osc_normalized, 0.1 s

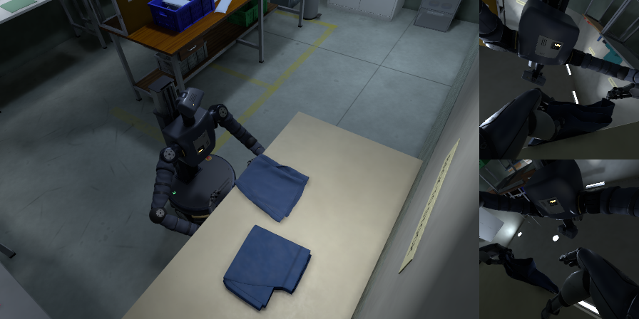R 453 -208 670, 41 75 52, -89 19 42, 96, tips 15 -11 123, 21 103 125, 3 104 125, -13 105 122, -28 103 103. L 467 29 692, 18 -82 54, 95 0 -31, 0, tips 15 -45 121, 19 -61 126, 3 -59 126, -13 -53 122, -27 -54 109. Base. Camera 1153 -858 2147, -42 48 -77, 80 59 -7

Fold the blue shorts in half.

[0.004, 0.001, -0.004, 0.000, 0.000, 0.000, -1.00, 0.000, 0.000, 0.000, 0.000, 0.000, 0.000, 0.000, 0.000, 0.000, 0.000, 0.000, 0.000, 0.000, 0.000, 0.000, 0.002, -0.003, -0.002, 0.000, 0.000, 0.000, 1.00, 0.000, 0.000, 0.000, 0.000, 0.000, 0.000, 0.000, 0.000, 0.000, 0.000, 0.000, 0.000, 0.000, 0.000, 0.000, 0.000, 0.000, 0.000]
